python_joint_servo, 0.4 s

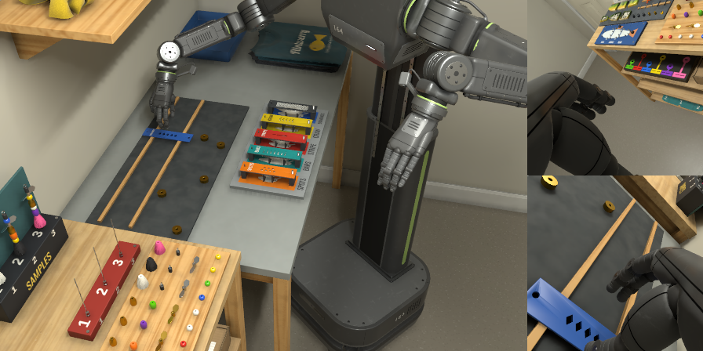R joints 4 47 -3 73 82 -58 -62, 461 -432 897, 1 2 -100, 78 63 2, 49, tips 13 9 105, 20 70 105, 5 70 106, -8 34 55, -18 33 50. L joints 117 104 -102 136 -109 77 -137, 382 389 1221, 0 0 -100, -99 -17 0, 81, tips 13 10 103, 18 -89 104, 3 -90 105, -11 -90 102, -24 -88 86. Torso joints 888. Base. Camera 1077 913 1963, -43 -60 -67, -80 60 -2
right.servo_j([0.076, 0.821, -0.060, 1.269, 1.434, -1.016, -1.078])
right.gripper.move(0.049)
right.move_thumb(0.013, 0.009, 0.105)
right.move_index(0.020, 0.070, 0.105)
right.move_middle(0.005, 0.070, 0.106)
right.move_ring(-0.008, 0.034, 0.055)
right.move_little(-0.018, 0.033, 0.050)
left.servo_j([2.040, 1.814, -1.775, 2.373, -1.903, 1.347, -2.394])
left.gripper.move(0.081)
left.move_thumb(0.013, 0.010, 0.103)
left.move_index(0.018, -0.089, 0.104)
left.move_middle(0.003, -0.090, 0.105)
left.move_ring(-0.011, -0.090, 0.102)
left.move_little(-0.024, -0.088, 0.086)
torso.move(0.888)
base.move(0.000, 0.000, 0.000)

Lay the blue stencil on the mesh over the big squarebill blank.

right.servo_j([0.159, 0.767, -0.095, 1.123, 1.427, -1.001, -1.184])
right.move_middle(0.005, 0.069, 0.106)
right.move_little(-0.017, 0.033, 0.050)
left.servo_j([2.041, 1.816, -1.775, 2.374, -1.903, 1.348, -2.395])
